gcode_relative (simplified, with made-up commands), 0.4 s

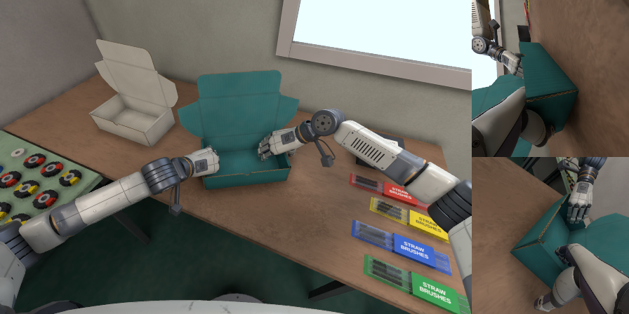R 586 -117 21, 36 2 -93, -16 99 -4, 84, tips 15 -3 125, 21 97 125, 4 96 125, -12 97 122, -28 97 106. L 539 123 33, 75 17 -63, -20 98 3, 4, tips 7 -30 122, 18 -48 124, 4 -49 123, -13 -48 122, -27 -49 109. Base. Head 3 50. Camera 120 2 564, 64 3 -77, 5 -100 0

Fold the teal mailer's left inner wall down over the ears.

T1 G91 G1 X0.0 Y0.0 Z0.0 A0.0 B0.0 C0.0 S84.8
T2 G91 G1 X0.2 Y0.3 Z-11.8 A0.0 B0.0 C0.0 S0.0
T2 M100 (thumb) 0.3 3.6 2.0
T2 M100 (index) 0.1 -2.3 1.2
